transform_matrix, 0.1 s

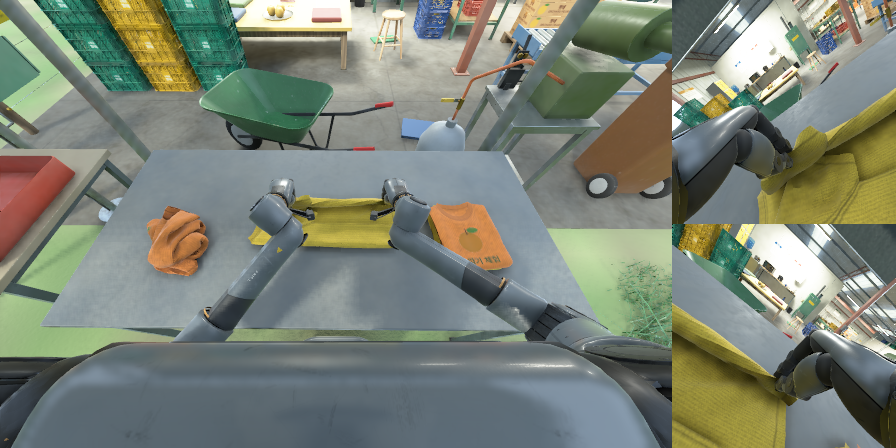R 597 -173 45, 33 0 -94, 94 0 33, 0, tips 15 40 124, 24 52 125, 6 52 125, -13 48 121. L 559 143 84, 29 3 -96, -95 -7 -29, 0, tips 15 -40 123, 24 -51 125, 6 -52 125, -13 -48 121. Base. Head 0 58. Camera 119 0 649, 53 0 -85, 0 -100 0
right matrix: 0.005 0.943 0.332 0.597 1.000 -0.004 -0.004 -0.173 -0.003 0.332 -0.943 0.045; gripper: 0.000; thumb: 0.015 0.040 0.124; index: 0.024 0.052 0.125; middle: 0.006 0.052 0.125; ring: -0.013 0.048 0.121
left matrix: 0.074 -0.954 0.292 0.559 -0.997 -0.069 0.027 0.143 -0.006 -0.293 -0.956 0.084; gripper: 0.000; thumb: 0.015 -0.040 0.123; index: 0.024 -0.051 0.125; middle: 0.006 -0.052 0.125; ring: -0.013 -0.048 0.121
base: 0.000 0.000 0.000
head: -0.001 1.013

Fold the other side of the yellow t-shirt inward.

right matrix: 0.005 0.931 0.365 0.594 1.000 -0.004 -0.004 -0.173 -0.003 0.365 -0.931 0.042; thumb: 0.023 0.082 0.100; index: 0.022 0.027 0.113; middle: 0.006 0.038 0.117
left matrix: 0.092 -0.936 0.341 0.544 -0.996 -0.083 0.041 0.143 -0.010 -0.343 -0.939 0.071; thumb: 0.023 -0.080 0.100; index: 0.022 -0.026 0.112; middle: 0.006 -0.039 0.118; ring: -0.012 -0.049 0.121
head: -0.004 1.013
